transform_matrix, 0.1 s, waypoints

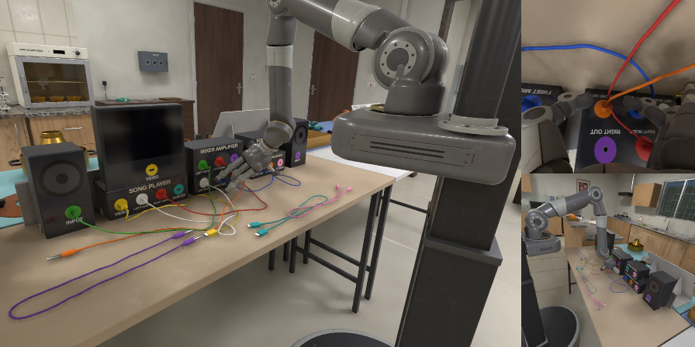R 603 -193 39, 59 -3 -80, 10 99 4, 47, tips 0 -36 159, 30 123 158, 0 35 160, -30 118 163. Base. Camera -7 718 437, 47 -82 -32, -86 -51 4
matrix: -0.798 0.098 0.594 0.603 0.101 0.994 -0.029 -0.193 -0.594 0.037 -0.804 0.039; gripper: 0.047; thumb: 0.000 -0.036 0.159; index: 0.030 0.123 0.158; middle: 0.000 0.035 0.160; ring: -0.030 0.118 0.163
base: 0.000 0.000 0.000

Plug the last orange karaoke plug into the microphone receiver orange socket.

matrix: -0.805 0.101 0.585 0.591 0.102 0.994 -0.032 -0.175 -0.585 0.034 -0.810 0.066; gripper: 0.046; thumb: 0.000 -0.036 0.158; index: 0.030 0.125 0.157; middle: 0.000 0.034 0.160; ring: -0.030 0.123 0.159
